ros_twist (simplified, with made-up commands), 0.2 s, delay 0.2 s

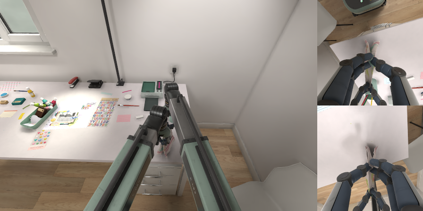R 614 -44 895, -15 0 -99, -32 -95 5, 0, tips 0 -6 145, 12 7 143, -12 5 147. L 506 -8 895, 12 -9 -99, 33 94 -5, 0, tips 0 9 144, 12 -2 145, -12 -3 146. Camera 43 2 1574, 74 2 -67, 3 -100 0

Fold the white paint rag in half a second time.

right_twist: {linear: {x: 0.063, y: 0.178, z: -0.116}, angular: {x: -0.12, y: 0.05, z: 0.00}}
right_gripper: {position: 0.000}
right_thumb: {thumb_x: 0.000, thumb_y: 0.000, thumb_z: 0.000}
right_index: {index_x: 0.000, index_y: 0.000, index_z: 0.000}
right_middle: {middle_x: 0.000, middle_y: 0.000, middle_z: 0.000}
left_twist: {linear: {x: 0.064, y: 0.179, z: -0.113}, angular: {x: -0.14, y: 0.06, z: -0.02}}
left_gripper: {position: 0.000}
left_thumb: {thumb_x: 0.000, thumb_y: 0.000, thumb_z: 0.000}
left_index: {index_x: 0.000, index_y: 0.000, index_z: 0.000}
left_middle: {middle_x: 0.000, middle_y: 0.000, middle_z: 0.000}
